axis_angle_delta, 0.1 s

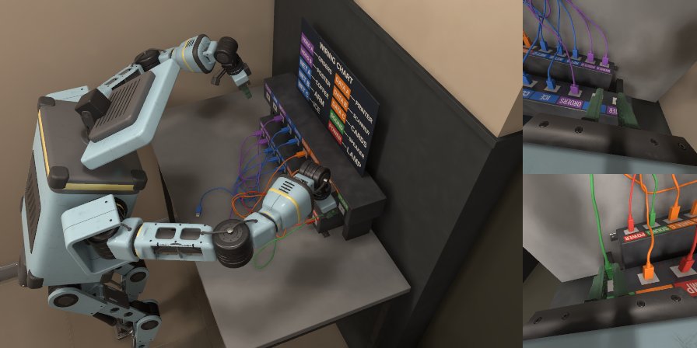R 695 -296 160, 32 1 -95, 1 100 1, 11. L 638 265 233, 34 0 -94, -1 100 -1, 25. Base. Camera 129 -1118 1388, 26 63 -74, 93 -37 1

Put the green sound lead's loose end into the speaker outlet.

right position: 0.4 0.1 0.1; rotation: -0.66 0.75 0.00 1.1; gripper: 0.0
left position: 0.0 0.0 0.0
base: 0.0 0.0 0.0
